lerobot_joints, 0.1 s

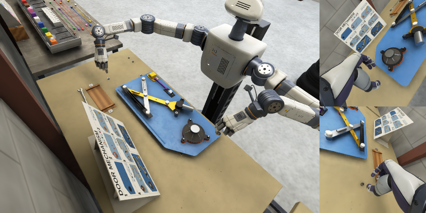R joints 93 58 -93 49 127 -80 -74, 614 -471 85, -1 0 -100, 46 89 0, 14, tips 15 26 124, 15 68 125, 7 43 74, -10 40 66, -21 39 59. L joints 59 87 -39 131 90 -71 21, 421 299 162, 0 -1 -100, -91 42 0, 47, tips 15 -16 124, 24 -78 125, 6 -78 125, -10 -41 66, -21 -39 60. Torso joints 617. Base. Camera 946 420 826, -43 -47 -77, -78 62 6
{"right_j1.pos": 92.8, "right_j2.pos": 57.9, "right_j3.pos": -92.7, "right_j4.pos": 49.1, "right_j5.pos": 126.8, "right_j6.pos": -79.8, "right_j7.pos": -74.0, "right_grip.pos": 15, "right_thumb_x.pos": 14.8, "right_thumb_y.pos": 26.3, "right_thumb_z.pos": 124.3, "right_index_x.pos": 15.4, "right_index_y.pos": 67.7, "right_index_z.pos": 125.0, "right_middle_x.pos": 6.6, "right_middle_y.pos": 43.3, "right_middle_z.pos": 74.1, "right_ring_x.pos": -9.8, "right_ring_y.pos": 40.4, "right_ring_z.pos": 66.1, "right_little_x.pos": -21.2, "right_little_y.pos": 39.0, "right_little_z.pos": 59.3, "left_j1.pos": 59.4, "left_j2.pos": 86.7, "left_j3.pos": -39.3, "left_j4.pos": 131.5, "left_j5.pos": 89.7, "left_j6.pos": -71.1, "left_j7.pos": 21.0, "left_grip.pos": 48, "left_thumb_x.pos": 15.3, "left_thumb_y.pos": -16.1, "left_thumb_z.pos": 124.4, "left_index_x.pos": 23.9, "left_index_y.pos": -77.6, "left_index_z.pos": 125.3, "left_middle_x.pos": 6.3, "left_middle_y.pos": -77.6, "left_middle_z.pos": 125.3, "left_ring_x.pos": -9.8, "left_ring_y.pos": -40.6, "left_ring_z.pos": 65.8, "left_little_x.pos": -21.1, "left_little_y.pos": -38.8, "left_little_z.pos": 60.0, "t1.pos": 616.6, "forward.pos": 0.0, "left.pos": 0.0, "turn_left.pos": 0.0}

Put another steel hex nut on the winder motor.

{"right_j1.pos": 89.5, "right_j2.pos": 58.0, "right_j3.pos": -92.0, "right_j4.pos": 49.3, "right_j5.pos": 127.0, "right_j6.pos": -77.2, "right_j7.pos": -75.5, "right_grip.pos": 15, "right_thumb_x.pos": 14.4, "right_thumb_y.pos": 25.9, "right_thumb_z.pos": 124.2, "right_index_x.pos": 15.2, "right_index_y.pos": 67.6, "right_index_z.pos": 125.0, "right_middle_x.pos": 6.5, "right_middle_y.pos": 43.5, "right_middle_z.pos": 74.0, "right_ring_x.pos": -9.9, "right_ring_y.pos": 40.4, "right_ring_z.pos": 65.5, "right_little_x.pos": -20.9, "right_little_y.pos": 39.0, "right_little_z.pos": 59.3, "left_j1.pos": 59.4, "left_j2.pos": 86.7, "left_j3.pos": -39.3, "left_j4.pos": 131.4, "left_j5.pos": 89.7, "left_j6.pos": -71.1, "left_j7.pos": 21.0, "left_grip.pos": 48, "left_thumb_x.pos": 15.4, "left_thumb_y.pos": -16.2, "left_thumb_z.pos": 124.4, "left_index_x.pos": 23.9, "left_index_y.pos": -77.5, "left_index_z.pos": 125.3, "left_middle_x.pos": 6.4, "left_middle_y.pos": -77.5, "left_middle_z.pos": 125.3, "left_ring_x.pos": -9.8, "left_ring_y.pos": -40.7, "left_ring_z.pos": 65.8, "left_little_x.pos": -20.9, "left_little_y.pos": -38.7, "left_little_z.pos": 60.0, "t1.pos": 616.6, "forward.pos": 0.0, "left.pos": 0.0, "turn_left.pos": 0.0}
